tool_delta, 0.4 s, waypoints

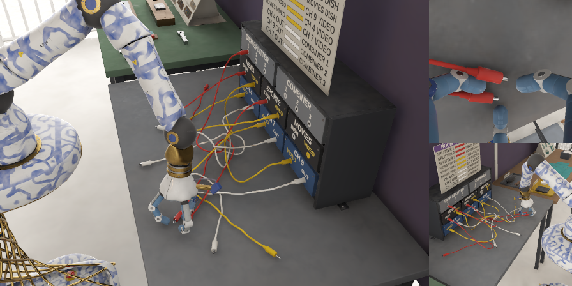R -98 804 722, -7 97 -22, -56 -21 -80, 39, tips 0 -27 131, 24 14 132, -24 14 133. Base. Camera 1628, 0 60 80, 100 1 0

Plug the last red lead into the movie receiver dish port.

R504501496485537508501t500499503i500500500m500500500 B500500500
